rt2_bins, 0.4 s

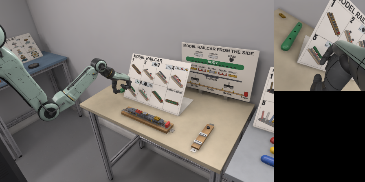R 609 -104 88, 1 0 -100, 96 -29 1, 18, tips 23 30 128, 23 83 131, 8 52 90, -13 48 80. Base. Camera -129 -928 723, 62 60 -51, 63 -76 -12

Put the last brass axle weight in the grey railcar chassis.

0 154 198 124 128 129 103 214 128 128 128 128 128 128 128 128 128 128 128 128 128 128 128
